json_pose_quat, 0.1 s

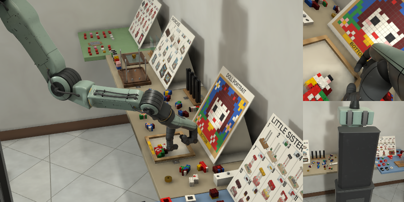R 661 -222 33, 3 -4 -100, 93 38 1, 20, tips 23 29 128, 22 84 131, 8 52 89, -13 48 80. Base. Camera 364 -1698 940, 12 90 -43, 99 -15 -5
{"arm": {"position": [0.661, -0.222, 0.033], "rotation": [0.024, 0.557, 0.830, -0.008], "gripper": 0.020, "thumb": [0.023, 0.029, 0.128], "index": [0.022, 0.084, 0.131], "middle": [0.008, 0.052, 0.089], "ring": [-0.013, 0.048, 0.080]}, "base": [0.000, 0.000, 0.000]}

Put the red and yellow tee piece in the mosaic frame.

{"arm": {"position": [0.672, -0.237, 0.034], "rotation": [0.026, 0.667, 0.744, -0.009], "index": [0.022, 0.083, 0.131], "ring": [-0.013, 0.048, 0.079]}}
